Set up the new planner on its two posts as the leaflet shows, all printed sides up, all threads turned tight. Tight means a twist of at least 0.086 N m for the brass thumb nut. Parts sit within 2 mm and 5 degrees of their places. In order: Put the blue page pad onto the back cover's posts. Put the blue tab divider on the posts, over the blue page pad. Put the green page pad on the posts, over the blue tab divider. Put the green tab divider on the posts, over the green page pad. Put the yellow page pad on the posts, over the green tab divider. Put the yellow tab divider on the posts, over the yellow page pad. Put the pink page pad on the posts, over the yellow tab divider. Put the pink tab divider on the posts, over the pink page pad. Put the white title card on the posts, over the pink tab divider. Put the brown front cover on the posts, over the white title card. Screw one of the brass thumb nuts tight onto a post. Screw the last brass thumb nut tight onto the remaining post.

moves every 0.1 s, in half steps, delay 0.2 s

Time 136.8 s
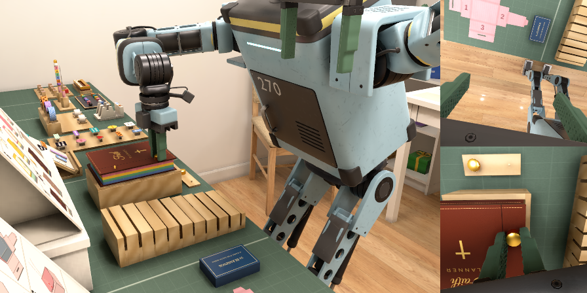C522 R462605481500600500548500412018e437547554 L534532397501600501452499587110e607497385

R499500502500620500500
R500500500500620500500
R500500500500618500500
R500500500500618500500e502504501
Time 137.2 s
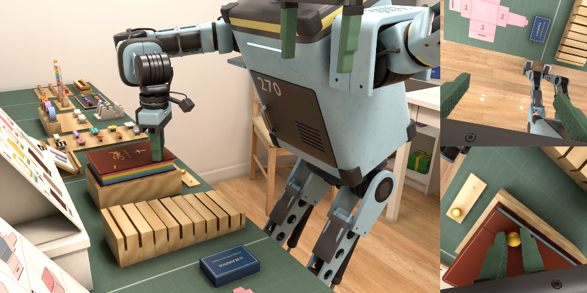C522 R462605481500600500452500412018e437550554 L534532397501600501452499587110e607497385

R500500500499620502500
R500498500501620503500
R500498500502620501500
R500498500500620500500
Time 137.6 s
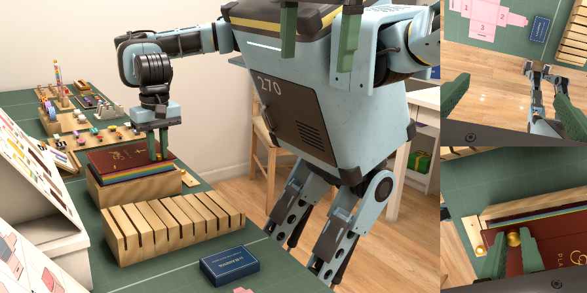C522 R462605481500600500402500481018e437552554 L534532397501600501452499587110e607496385

R500498500499620502500
R500498500499618502500
R500498500499618502500e500506500
R502498501500620500500
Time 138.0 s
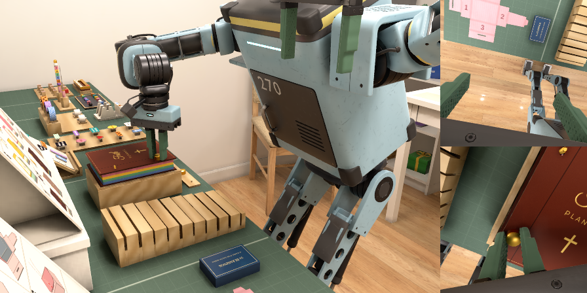C522 R462605481500600500416500555018e438555554 L534532397501600501452499587110e607496385

R502498501500620500500
R502498501500620500500
R500498500502620501500
R500498500502620501500
